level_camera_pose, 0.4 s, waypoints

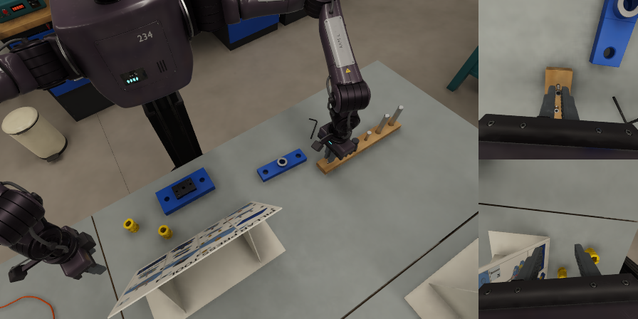R -432 688 143, 0 100 0, -68 0 74, 52. L 238 795 486, 0 100 0, -50 0 87, 9. Base. Camera 856, -7 85 53, 100 9 0
R392672286500600500432500574052 L559699371500600500450500587009 B500500500

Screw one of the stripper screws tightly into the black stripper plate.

L544690369500600500448500585000
